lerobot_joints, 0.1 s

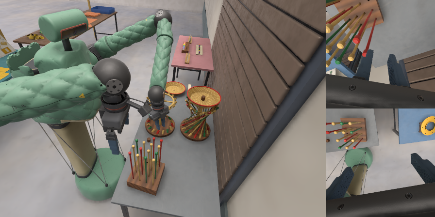R joints 19 117 2 117 123 -97 25, 496 -551 1446, 0 0 -100, 0 -100 0, 110. L joints 120 6 -117 112 -80 52 54, 606 -214 1141, 17 -15 -97, 72 70 1, 29. Torso joints 783. Base. Camera 631 -890 1868, -2 75 -66, 100 8 5
{"right_j1.pos": 18.9, "right_j2.pos": 116.8, "right_j3.pos": 2.4, "right_j4.pos": 116.9, "right_j5.pos": 122.9, "right_j6.pos": -97.2, "right_j7.pos": 25.1, "right_grip.pos": 100, "left_j1.pos": 119.9, "left_j2.pos": 5.6, "left_j3.pos": -116.7, "left_j4.pos": 111.5, "left_j5.pos": -80.3, "left_j6.pos": 51.9, "left_j7.pos": 54.1, "left_grip.pos": 26, "t1.pos": 783.0, "forward.pos": 0.0, "left.pos": 0.0, "turn_left.pos": 0.0}

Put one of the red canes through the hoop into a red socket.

{"right_j1.pos": 18.8, "right_j2.pos": 116.9, "right_j3.pos": 2.6, "right_j4.pos": 116.9, "right_j5.pos": 123.0, "right_j6.pos": -97.1, "right_j7.pos": 25.1, "right_grip.pos": 100, "left_j1.pos": 119.9, "left_j2.pos": 1.8, "left_j3.pos": -117.2, "left_j4.pos": 109.2, "left_j5.pos": -85.4, "left_j6.pos": 48.3, "left_j7.pos": 62.5, "left_grip.pos": 26, "t1.pos": 782.7, "forward.pos": 0.0, "left.pos": -0.1, "turn_left.pos": 0.0}
